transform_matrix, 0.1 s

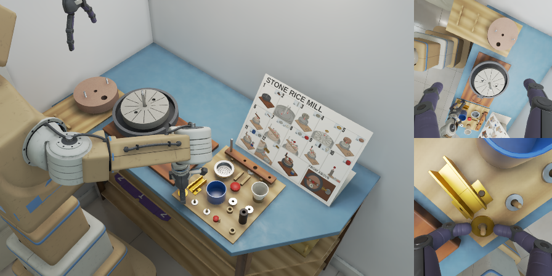R 342 -324 7, 0 -1 -100, -78 -62 0, 30, tips 0 -24 130, 0 22 130. L 425 106 462, 1 2 -100, 95 30 2, 126, tips 0 74 146, 0 -74 146. Base. Camera -250 -828 1229, 53 36 -77, 56 -83 0
right matrix: 0.624 -0.781 -0.001 0.342 -0.781 -0.624 -0.005 -0.324 0.003 0.004 -1.000 0.007; gripper: 0.030; thumb: 0.000 -0.024 0.130; index: 0.000 0.022 0.130
left matrix: -0.299 0.954 0.010 0.425 0.954 0.299 0.021 0.106 0.017 0.016 -1.000 0.462; gripper: 0.126; thumb: 0.000 0.074 0.146; index: 0.000 -0.074 0.146
base: 0.000 0.000 0.000

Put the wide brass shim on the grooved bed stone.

right matrix: 0.624 -0.781 -0.001 0.341 -0.781 -0.624 -0.005 -0.324 0.003 0.004 -1.000 0.009; gripper: 0.015; thumb: 0.000 -0.021 0.128; index: 0.000 0.018 0.128
left matrix: -0.299 0.954 0.010 0.425 0.954 0.299 0.021 0.107 0.017 0.016 -1.000 0.462; thumb: 0.000 0.074 0.147
base: 0.000 0.000 -0.001
